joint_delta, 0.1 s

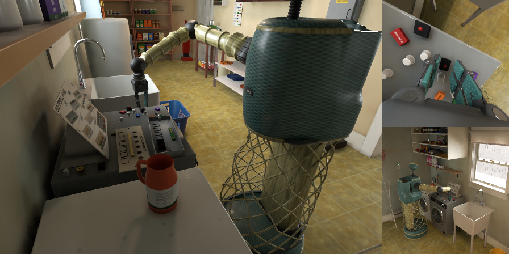R joints 122 73 42 113 92 71 -65, 625 -479 51, -1 -1 -100, -98 -19 1, 33. Torso joints 669. Base. Camera 718 813 573, -26 -84 -47, -96 29 1

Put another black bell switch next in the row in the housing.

R494497498501497493504500 B500500500
